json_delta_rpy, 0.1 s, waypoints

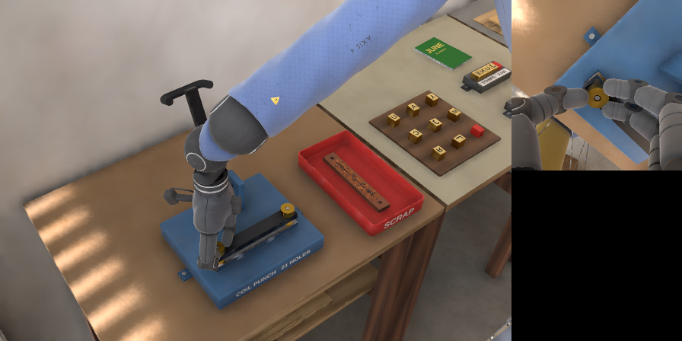R 595 256 884, 0 0 -100, 70 -71 0, 16, tips 0 -21 158, 15 17 159, -15 18 159. Camera -11 579 1779, 58 -40 -71, -57 -82 -1

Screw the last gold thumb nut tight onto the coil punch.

{"arm": {"position": {"x": 0.0, "y": 0.2, "z": 0.2}, "rotation": {"roll": -0.1, "pitch": 0.3, "yaw": -37.2}, "grip": 0.01, "thumb": {"thumb_x": 0.0, "thumb_y": 19.2, "thumb_z": -11.2}, "index": {"index_x": 0.0, "index_y": -15.6, "index_z": -7.5}, "middle": {"middle_x": 0.0, "middle_y": -17.1, "middle_z": -8.5}}}
